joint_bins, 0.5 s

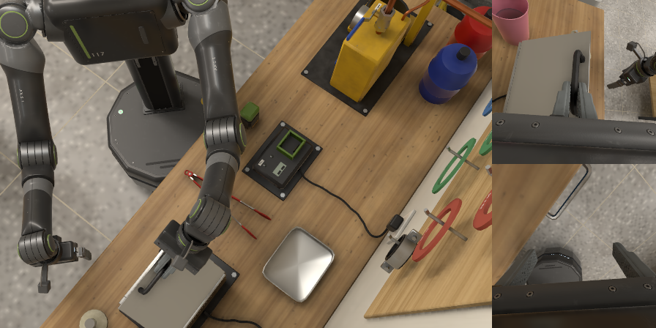R joints 48 11 68 13 -115 8, 641 -235 9, 0 0 -100, 0 -100 0, 110. L joints 73 12 59 47 -96 -13, 742 62 269, 33 -59 -73, -68 -69 24, 10. Torso joints 705. Camera 897 224 1418, -31 4 -95, 14 99 0

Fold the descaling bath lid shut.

128 128 128 128 128 128 255 107 115 131 136 123 140 16 128
